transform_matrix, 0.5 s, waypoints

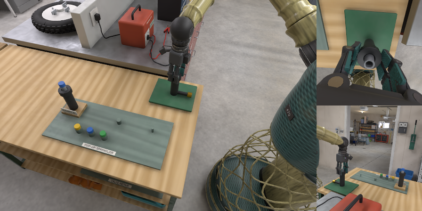R 620 -203 140, 0 0 -100, -38 -92 0, 49. Camera 631 468 734, 7 -63 -78, -99 -13 2
matrix: 0.925 -0.381 0.001 0.620 -0.381 -0.925 -0.005 -0.203 0.002 0.004 -1.000 0.140; gripper: 0.049

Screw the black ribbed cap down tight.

matrix: 0.127 -0.992 0.009 0.622 -0.992 -0.127 0.008 -0.204 -0.006 -0.010 -1.000 0.137; gripper: 0.040
